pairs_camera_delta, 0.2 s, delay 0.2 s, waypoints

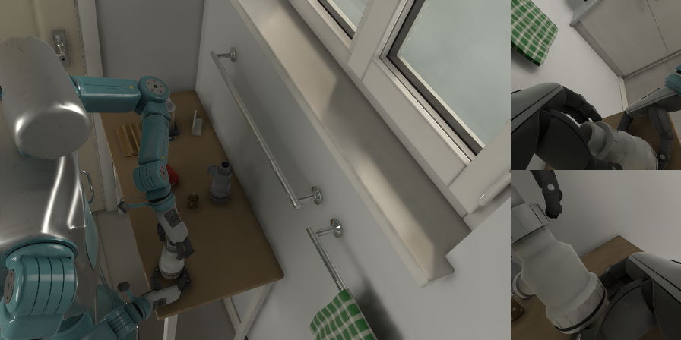R -246 293 1242, -1 -53 85, 98 16 11, 51, tips 15 12 124, 21 78 125, 4 79 125. L -226 208 1146, -19 62 76, -74 -60 30, 57, tips 15 -10 124, 21 -83 126, 4 -83 126. Base. Camera 1949, 19 -63 -76

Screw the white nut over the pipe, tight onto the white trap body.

R: position x=+0 y=+0 z=+0 rotation rx=-0.1 ry=+0.2 rz=+0.1 grip=-14 thumb thumb_x=+3 thumb_y=+41 thumb_z=-12 index index_x=-1 index_y=-26 index_z=-6 middle middle_x=+0 middle_y=-14 middle_z=-4 | L: position x=+3 y=+0 z=+0 rotation rx=+8.7 ry=-28.6 rz=-35.4 grip=-1 thumb thumb_x=+0 thumb_y=+1 thumb_z=+0 index index_x=+0 index_y=+0 index_z=+0 middle middle_x=+0 middle_y=+0 middle_z=+0 | base forward=+0 left=+0 turn_left=+0.0
